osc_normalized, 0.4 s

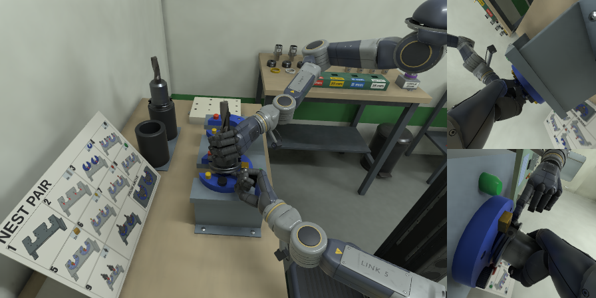R 620 -46 209, 94 -2 -33, 5 100 8, 31, tips 23 19 123, 24 76 126, 5 55 120, -14 52 114, -27 63 109. L 575 57 184, 95 -30 -3, 30 95 4, 0, tips 32 -78 94, 31 -105 123, 5 -41 64, -10 -38 59, -22 -37 55. Base. Camera 574 489 656, 2 -77 -64, -100 -6 3

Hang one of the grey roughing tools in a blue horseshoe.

[-0.007, -0.008, 0.022, 0.221, 0.193, -0.016, 0.68, 0.000, 0.000, 0.000, 0.000, 0.000, 0.000, 0.000, 0.000, 0.000, 0.000, 0.000, 0.000, 0.000, 0.000, 0.000, 0.017, 0.007, -0.108, 0.059, 0.205, -0.029, 1.00, 0.000, 0.000, 0.000, -0.004, -0.014, -0.003, 0.000, 0.000, 0.000, 0.000, 0.000, 0.000, 0.000, 0.000, 0.000, 0.000, 0.000, 0.000]
